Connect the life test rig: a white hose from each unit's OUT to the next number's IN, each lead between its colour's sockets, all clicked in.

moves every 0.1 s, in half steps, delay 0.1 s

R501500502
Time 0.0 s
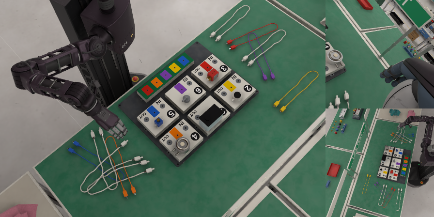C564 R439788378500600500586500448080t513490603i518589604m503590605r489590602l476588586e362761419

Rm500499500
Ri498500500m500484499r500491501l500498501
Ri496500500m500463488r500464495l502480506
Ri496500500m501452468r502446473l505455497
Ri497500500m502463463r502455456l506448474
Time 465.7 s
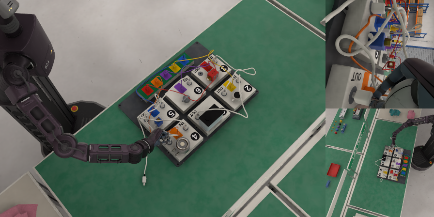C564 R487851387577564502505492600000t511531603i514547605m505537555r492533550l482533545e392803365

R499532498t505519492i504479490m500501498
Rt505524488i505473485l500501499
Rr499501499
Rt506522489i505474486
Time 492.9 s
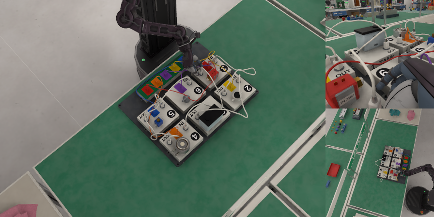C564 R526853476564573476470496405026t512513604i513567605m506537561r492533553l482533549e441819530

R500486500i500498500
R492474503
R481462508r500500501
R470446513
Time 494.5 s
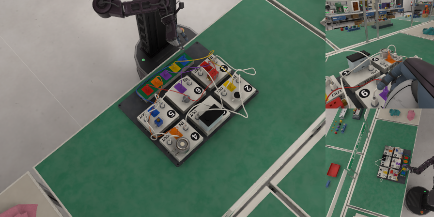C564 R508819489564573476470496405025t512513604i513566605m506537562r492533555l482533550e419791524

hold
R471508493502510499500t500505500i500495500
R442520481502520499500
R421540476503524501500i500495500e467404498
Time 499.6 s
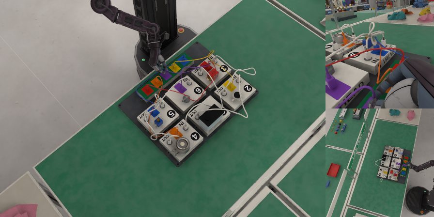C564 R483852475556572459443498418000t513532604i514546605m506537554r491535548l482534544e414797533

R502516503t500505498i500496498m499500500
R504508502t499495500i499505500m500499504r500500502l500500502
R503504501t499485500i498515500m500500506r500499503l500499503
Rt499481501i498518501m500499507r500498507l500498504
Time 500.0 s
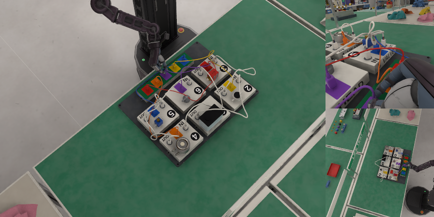C564 R483852475556573460442499418000t514530604i515548604m505537555r492536548l482535544e414797533

Rt499485500i498518501
Ri499508500m500499504
R504496502i500502500r500500502l500500501
R503492501l501500501
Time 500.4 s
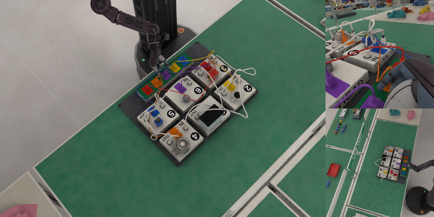C564 R483853476556573461442500418025t513514605i513566605m505536562r492534555l481533547e414797533

R498480501l501500501
R493466504l500500501e488472496
R490450507l500500501e481464501
R490438509l500500501e478458503
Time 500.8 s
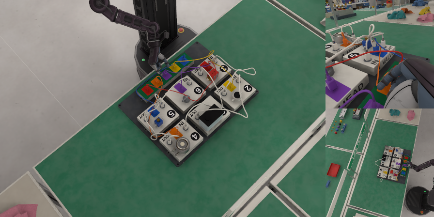C564 R482848476556573461442500418025t513513604i513566606m505536562r492534555l482533549e412792533

R494448509e483468504
R499474506l500500501
hold
R502500499
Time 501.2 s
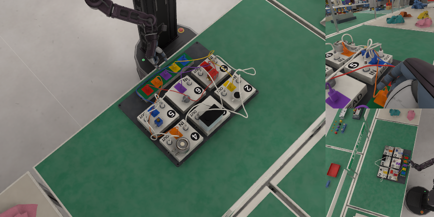C564 R481839477556573461443500418025t513513604i513566606m505536562r492534555l482533549e409787533

hold
R500486500501498502500e494488502
R497458499503490505500e486472507
R497428499507482510500e476474521
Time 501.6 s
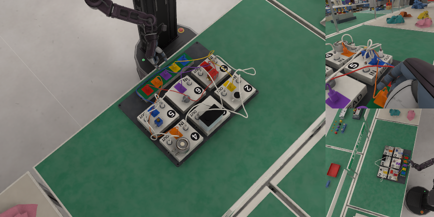C564 R481837477556574462444500417025t513513604i513566606m505536562r492534555l482533550e408784533

R496404501508478512500e475492534
R494400499506478513500e481508532
R494412499505480511500e491508518
R499440498503484508500
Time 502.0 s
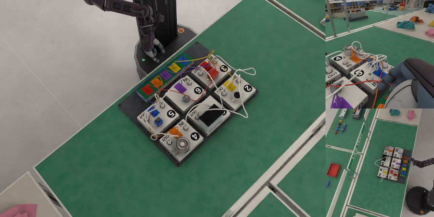C564 R479818477554580475457500410025t513513604i513566606m505536562r492534555l482533550e404784539

R502474499
hold
hold
hold
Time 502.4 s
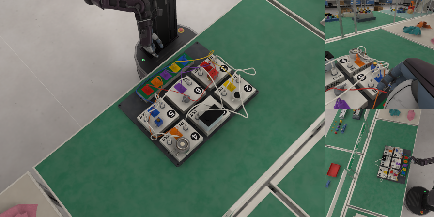C564 R479813477553582478462500408025t513513604i513566606m505536562r492534555l482533550e404784539

hold
hold
hold
hold
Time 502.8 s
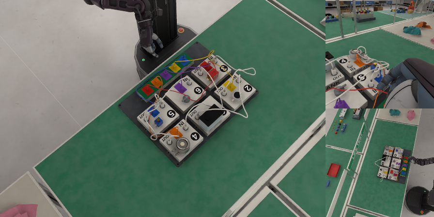C564 R479813477553582478462500408025t513513604i513566606m505536562r492534555l482533550e404784539

hold
hold
hold
hold
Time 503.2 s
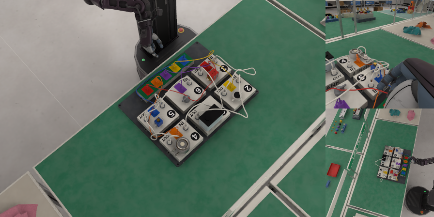C564 R479813477553582478462500408025t513513604i513566606m505536562r492534555l482533550e404784539

done
